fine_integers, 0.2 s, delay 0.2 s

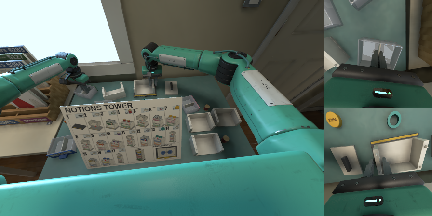R 698 -11 63, 0 0 -100, 0 100 0, 26. L 704 417 34, -8 3 -100, 39 92 -1, 2. Base. Head -6 54. Camera 130 -6 588, 58 -6 -81, -11 -99 0
69823,-1051,6283,-18,31379,-21,2557,70430,41704,3393,-6127,-29967,-136,218,0,0,0,-1053,9438

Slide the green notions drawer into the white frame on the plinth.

65910,-4776,12601,2085,31306,75,4857,69875,37314,10677,-11969,-28108,-343,50,5,-4,-3,-1039,9439
